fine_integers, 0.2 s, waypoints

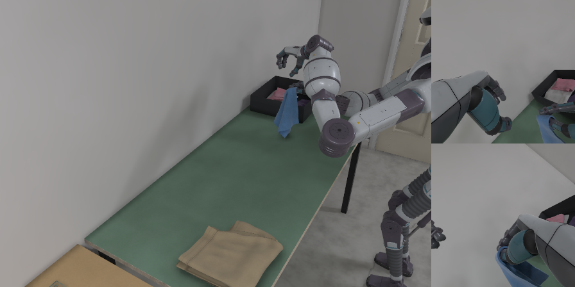R 693 75 1100, 87 49 -4, 49 -85 19, 0, tips 22 49 154, 32 65 155, 7 63 156. L 691 174 1244, 35 -16 -92, -87 32 -39, 45, tips 21 -26 153, 30 -90 154, 6 -91 154. Base. Camera 28 1832 1905, 47 -71 -52, -84 -54 -2
69324,7520,110020,-19834,-7373,-20085,0,2182,4947,15441,3183,6502,15528,713,6328,15578,69085,17409,124373,-16514,23816,-5056,4456,2142,-2555,15297,2989,-9026,15429,580,-9076,15432,0,0,0

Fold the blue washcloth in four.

69198,6228,111124,-20099,-9568,-19151,0,2601,8979,13504,2795,3980,14281,703,4801,14697,68525,20323,124990,-16431,24012,-5537,4429,2132,-2485,15279,2992,-9009,15428,583,-9068,15428,-4,-5,1
